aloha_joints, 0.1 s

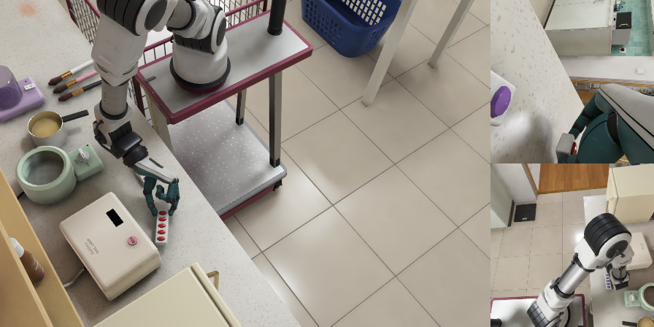R joints 53 39 -18 139 -80 -70 -59, 591 -418 38, 66 -42 -62, 53 85 0, 12, tips 15 28 124, 15 65 125, 6 45 63, -10 42 56. Camera 1115 -627 1121, -41 36 -84, 58 81 6
[0.919, 0.680, -0.310, 2.422, -1.401, -1.230, -1.027, 0.13, 0.015, 0.028, 0.124, 0.015, 0.065, 0.125, 0.006, 0.045, 0.063, -0.010, 0.042, 0.056]

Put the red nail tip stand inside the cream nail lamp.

[0.904, 0.671, -0.293, 2.467, -1.210, -1.210, -1.045, 0.00, 0.016, 0.044, 0.119, 0.018, 0.049, 0.120, 0.006, 0.045, 0.063, -0.010, 0.042, 0.056]
